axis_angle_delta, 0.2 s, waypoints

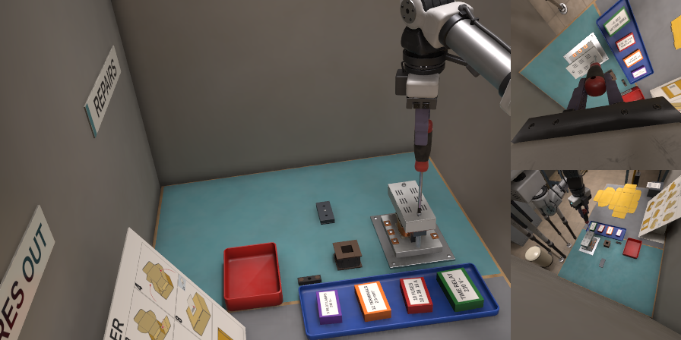R 566 -25 285, 0 0 -100, 36 93 0, 31. Base. Camera 846 821 785, 2 -85 -53, -99 6 -13

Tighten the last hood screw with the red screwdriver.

position: 0.1 -0.2 -0.3; rotation: 0.00 -0.01 -1.00 58.1; gripper: 2.2
base: 0.0 0.0 0.0
